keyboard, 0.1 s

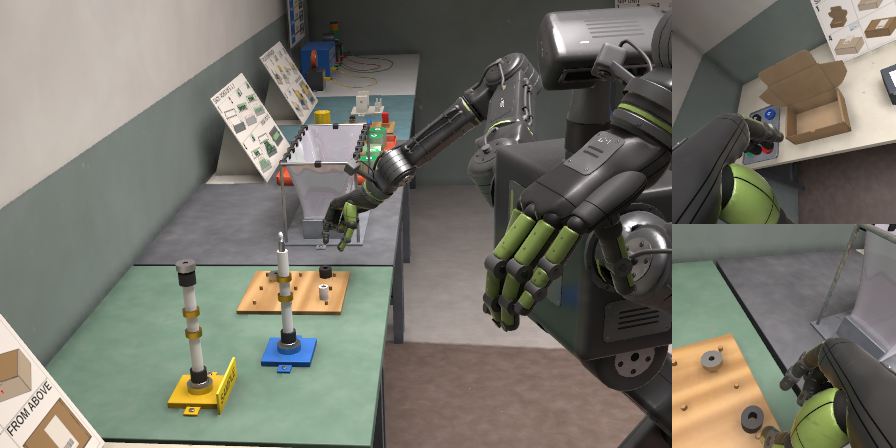R -36 673 1693, -35 90 -26, -58 1 82, 25, tips 15 20 124, 15 74 125, 6 44 74, -10 40 66, -21 39 60. L 171 300 618, 0 100 0, 96 0 27, 96, tips 15 12 123, 21 -106 124, 4 -106 125, -13 -107 122, -28 -104 102. Base. Camera 757, -2 35 94, 100 5 0

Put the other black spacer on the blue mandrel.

R> a5 f9 s5
